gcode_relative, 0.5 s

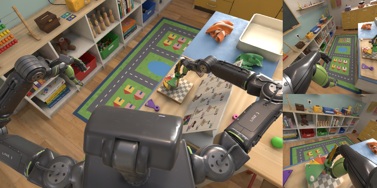R 567 -239 919, -3 39 -92, 100 10 1, 22, tips 14 27 124, 23 65 125, 6 64 125, -10 43 56, -22 42 51. L 424 217 1147, 0 -34 -94, -100 0 -1, 63, tips 15 -8 125, 24 -86 126, 6 -86 125, -10 -40 66, -21 -39 59. Base. Camera -59 -35 1713, 54 1 -84, -7 -100 -6

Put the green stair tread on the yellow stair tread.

T1 G91 G1 X0.1 Y0.1 Z-3.6 A-0.1 B-0.2 C1.7 S7.6
T2 G91 G1 X0.0 Y0.0 Z0.0 A0.0 B0.0 C0.0 S63.0
